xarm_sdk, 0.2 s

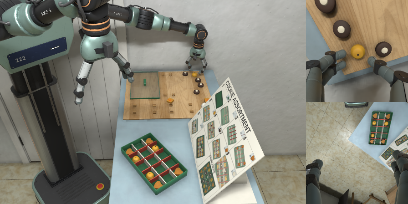R 623 -10 1347, 0 0 -100, 0 100 0, 126, tips 0 -75 146, 12 74 147, -12 74 147. L 272 793 895, 0 0 -100, -90 -44 0, 40, tips 0 29 145, 12 -28 147, -12 -28 146. Base. Camera 1119 -285 1741, -59 51 -63, 66 75 0
right.set_servo_cartesian([623.3, -10.4, 1346.9, -179.9, -0.2, -180.0])
right.set_gripper_position(850)
right.move_thumb(0.0, -74.9, 145.6)
right.move_index(11.5, 73.7, 146.7)
right.move_middle(-11.5, 73.7, 146.7)
left.set_servo_cartesian([272.3, 792.9, 895.5, 179.8, -0.2, -63.8])
left.set_gripper_position(267)
left.move_thumb(0.0, 28.8, 145.4)
left.move_index(11.5, -27.5, 146.5)
left.move_middle(-11.5, -28.2, 146.4)
base.move(0.0, 0.0, 0.0)

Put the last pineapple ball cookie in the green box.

right.set_servo_cartesian([623.0, -10.4, 1347.0, -179.9, -0.1, -180.0])
right.move_index(11.5, 73.6, 146.8)
right.move_middle(-11.5, 73.6, 146.8)
left.set_servo_cartesian([272.5, 792.5, 882.4, 179.8, -0.2, -63.7])
left.set_gripper_position(266)
left.move_thumb(0.0, 29.1, 145.3)
left.move_index(11.5, -27.0, 146.4)
left.move_middle(-11.5, -28.0, 146.4)
